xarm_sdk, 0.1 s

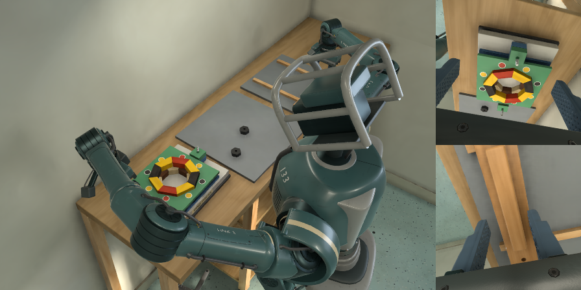R 174 -741 108, 0 0 -100, 96 -29 0, 46. L 510 157 255, -7 -28 -96, 97 -26 0, 110. Base. Camera 6 758 1139, 27 -66 -70, -93 -38 0
right.set_servo_cartesian([174.1, -741.2, 108.5, 179.7, 0.0, 72.9])
right.set_gripper_position(353)
left.set_servo_cartesian([510.0, 157.2, 255.2, -180.0, 16.7, 75.1])
left.set_gripper_position(850)
base.move(0.0, 0.0, 0.0)

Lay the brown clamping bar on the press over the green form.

right.set_servo_cartesian([174.1, -741.2, 97.8, 179.7, 0.0, 72.9])
base.move(0.1, 0.0, 0.0)
